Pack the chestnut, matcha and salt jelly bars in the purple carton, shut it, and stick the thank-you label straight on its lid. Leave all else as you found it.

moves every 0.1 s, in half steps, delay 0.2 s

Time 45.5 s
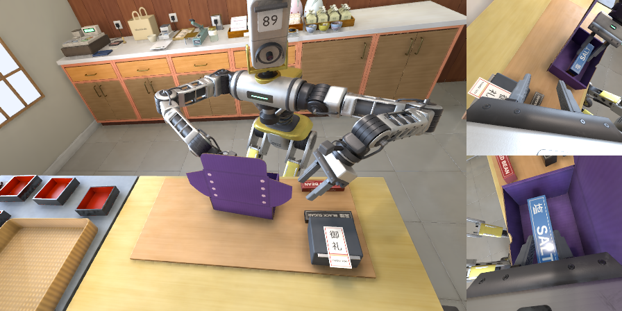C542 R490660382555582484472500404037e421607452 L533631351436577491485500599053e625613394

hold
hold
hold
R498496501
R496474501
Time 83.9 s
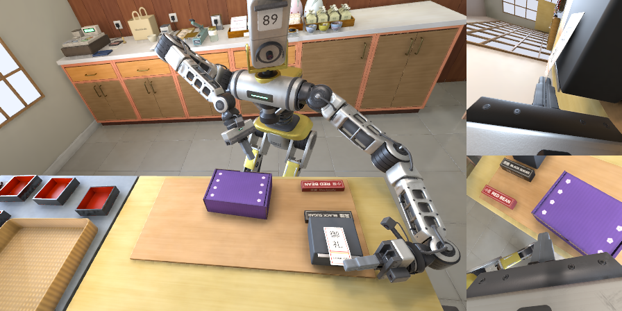C542 R500646401534582454419500441000e435563468 L549648307400500492500600501000e608639383

L496450506
L481462517499502498500
L465478533499504498500
L448492552501506497500
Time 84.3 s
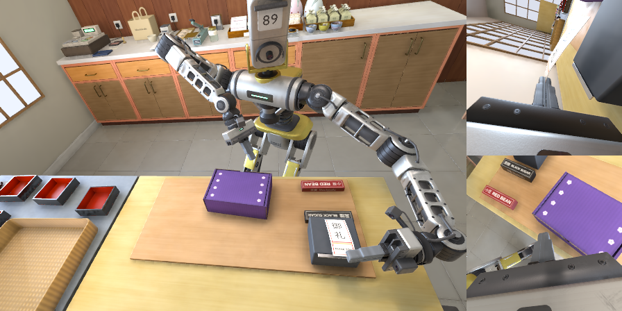C542 R500646401534582454419500441000e435563468 L547637309400501493501600500000e612635384

L436500565501508496500
L431502569501508496500
L433502568499506498500
L433502568499506498500
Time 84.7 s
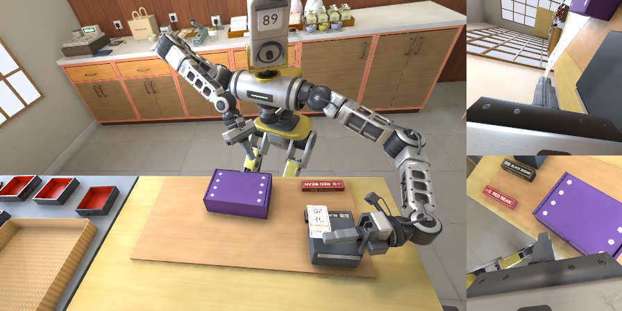C542 R500646401534582454419500441000e435563468 L534637321400504498504600501000e618631389

L433500570499506498500
L434500572500504500500
L436500571500504500500
L436502571
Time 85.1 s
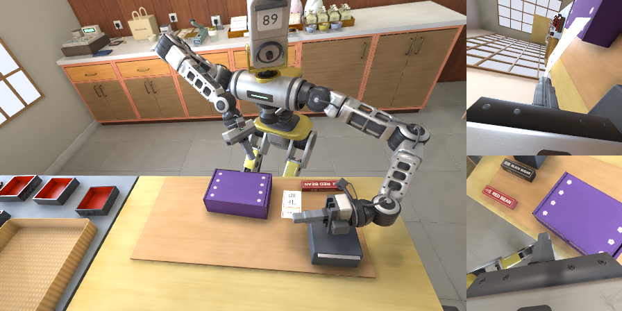C542 R500646401534582454419500441000e435563468 L519637337400505501505600500000e621629391

L436504571501502502500e497504497
L439504572501502504500
L441502574499502504500
L441502574
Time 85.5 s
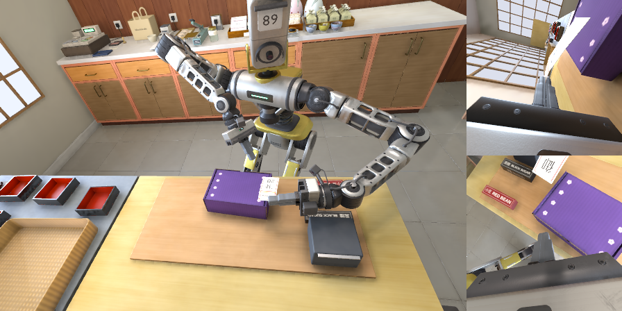C542 R500646401534582454419500441000e435564468 L505637352400504503504600501000e620631390

L445502568499500504500
L459500553
L473500537
L487500517
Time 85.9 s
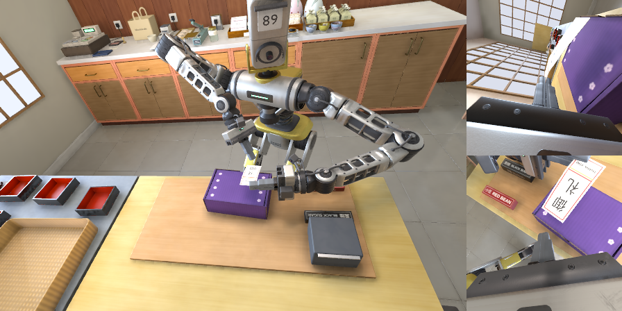C542 R500646401534582454419500441000e435564468 L493638366400501503501600500000e617635389

hold
hold
L500500500
hold
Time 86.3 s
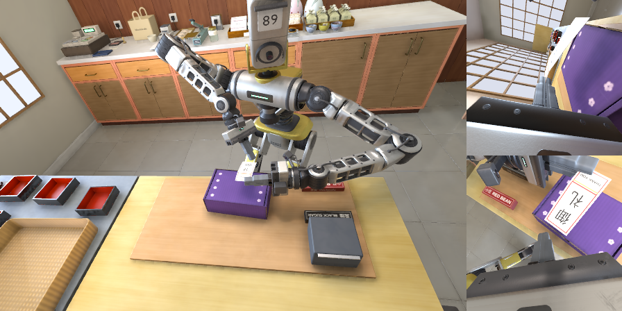C542 R500646401534582454419500441000e435564468 L492638369400501503501600500000e616636388

hold
hold
R501500502
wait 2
L499520498501500502500
L499538496
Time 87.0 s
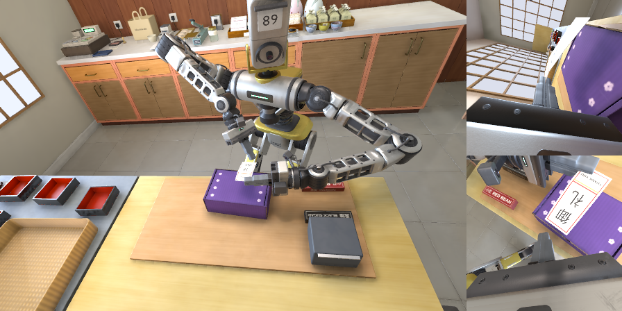C542 R500646401534582454419500441000e435563468 L492638369400501503501600500000e616636388

R500500500 L499540492
R499500496 L499534490
R494500477 L497530491
R488500453 L497526491
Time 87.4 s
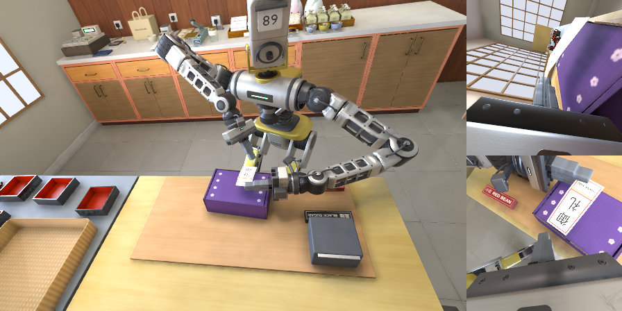C542 R500646401534582454419500441000e435564468 L492645367400500503500600501000e614642389

R484502438 L497516492
R484504436
R488512453
R493522473
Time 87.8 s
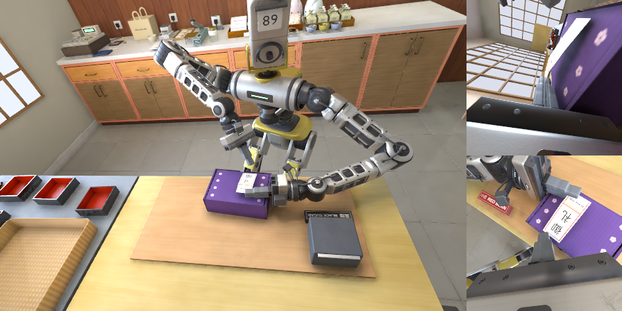C542 R497646390534582454419500441000e432571461 L491649366400500503500600501000e613644390

R495526487
R498526494498500501500
R500524500
R500522500e512496492
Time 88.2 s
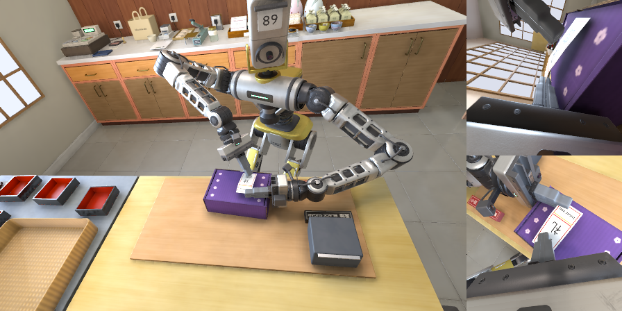C542 R496650385534582454419500441000e433574458 L491649366400500503500600501000e613644390

R500514500
hold
hold
hold
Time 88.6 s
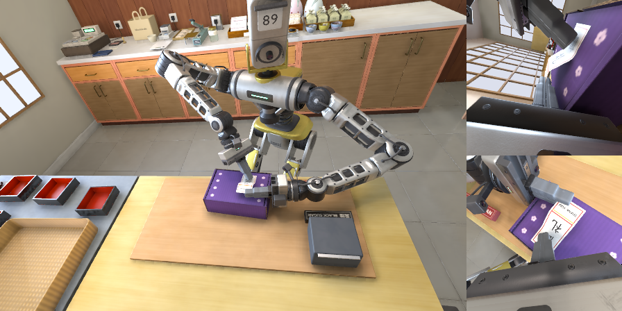C542 R496654385534582453419500441000e434574457 L491649366400500503500600500000e613644390

L500500500500500500513
R500506500
hold
hold
